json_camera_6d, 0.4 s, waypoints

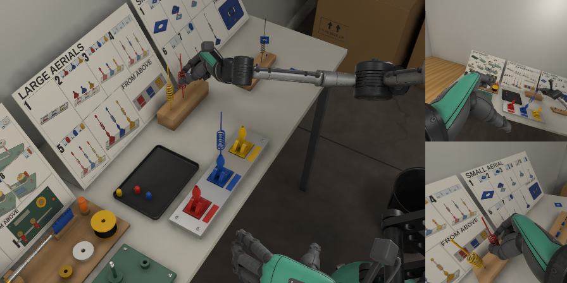R -80 -178 1418, -75 41 52, 3 -76 65, 7, tips 15 30 124, 16 62 126, 6 43 74, -10 40 66, -22 39 59. L 101 159 801, -4 -25 97, 98 15 8, 96, tips 15 12 123, 21 -106 124, 4 -106 125, -13 -107 122, -28 -104 102. Base. Camera 1081, 0 -65 -76
{"right": {"position": [-0.080, -0.178, 1.418], "rotation": [-0.658, -0.508, -0.556, 0.034, -0.758, 0.652], "gripper": 0.007, "thumb": [0.015, 0.030, 0.124], "index": [0.016, 0.062, 0.126], "middle": [0.006, 0.043, 0.074], "ring": [-0.010, 0.040, 0.066], "little": [-0.022, 0.039, 0.059]}, "left": {"position": [0.101, 0.159, 0.801], "rotation": [0.170, -0.956, -0.240, 0.985, 0.154, 0.083], "gripper": 0.096, "thumb": [0.015, 0.012, 0.123], "index": [0.021, -0.106, 0.124], "middle": [0.004, -0.106, 0.125], "ring": [-0.013, -0.107, 0.122], "little": [-0.028, -0.104, 0.102]}, "base": [0.000, 0.000, 0.000]}

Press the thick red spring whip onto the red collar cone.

{"right": {"position": [-0.079, -0.178, 1.418], "rotation": [-0.658, -0.508, -0.555, 0.035, -0.757, 0.652], "gripper": 0.000, "thumb": [0.016, 0.039, 0.122], "index": [0.017, 0.050, 0.122], "middle": [0.006, 0.043, 0.072], "ring": [-0.010, 0.040, 0.064], "little": [-0.021, 0.039, 0.057]}, "left": {"position": [0.101, 0.159, 0.801], "rotation": [0.170, -0.956, -0.240, 0.985, 0.154, 0.083], "gripper": 0.096, "thumb": [0.015, 0.012, 0.123], "index": [0.021, -0.106, 0.124], "middle": [0.004, -0.106, 0.125], "ring": [-0.013, -0.107, 0.122], "little": [-0.028, -0.104, 0.102]}, "base": [0.000, 0.000, 0.000]}
